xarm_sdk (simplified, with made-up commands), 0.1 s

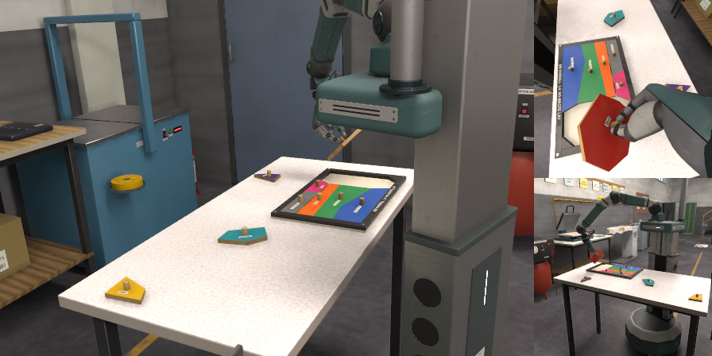R 467 -296 943, -57 -35 -74, 24 79 -56, 2, tips 16 34 125, 16 57 126, 6 45 63. Base. Camera -569 985 1369, 70 -64 -32, -69 -72 -5
arm.set_servo_cartesian([466.5, -295.9, 942.9, -142.9, -21.7, 147.5])
arm.set_gripper_position(18)
arm.move_thumb(16.0, 34.1, 125.0)
arm.move_index(16.5, 57.3, 126.2)
arm.move_middle(6.3, 44.8, 62.7)
base.move(0.0, 0.0, 0.0)

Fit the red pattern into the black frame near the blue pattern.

arm.set_servo_cartesian([436.2, -297.7, 935.4, -151.7, -29.3, 162.8])
arm.set_gripper_position(0)
arm.move_thumb(17.4, 44.0, 122.4)
arm.move_index(17.7, 47.6, 123.0)
arm.move_middle(6.3, 44.8, 62.5)
base.move(-0.2, 0.0, 0.0)
